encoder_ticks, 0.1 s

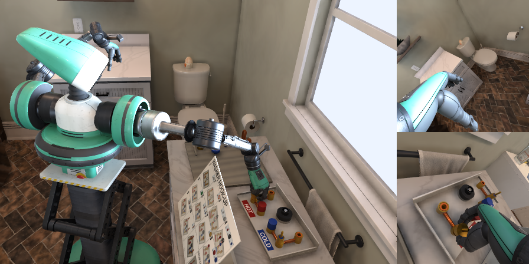R joints 59 111 -95 90 76 -62 118, 161 -708 868, 13 16 -98, -62 -76 -20, 26, tips 12 26 124, 25 65 125, 7 69 125, -10 43 56, -22 42 51. L joints 94 32 -55 104 62 -108 59, 491 82 1237, 0 0 -100, -100 0 0, 96, tips 15 12 123, 21 -106 124, 4 -106 125, -13 -107 122, -28 -104 102. Torso joints 308. Base. Camera -918 -646 1884, 81 16 -56, 22 -97 4
2720,3316,967,3077,2916,1342,3391,26,12,26,124,25,65,125,7,69,125,-10,43,56,-22,42,51,3117,2407,1417,3233,2755,814,2714,96,15,12,123,21,-106,124,4,-106,125,-13,-107,122,-28,-104,102,308,0,0,2048

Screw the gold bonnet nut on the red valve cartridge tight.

2719,3301,974,3060,2946,1294,3459,11,23,64,108,22,47,119,6,50,118,-11,43,56,-21,41,51,3116,2410,1419,3237,2756,813,2715,96,15,12,123,21,-106,124,4,-106,125,-13,-107,122,-28,-104,102,308,0,0,2048
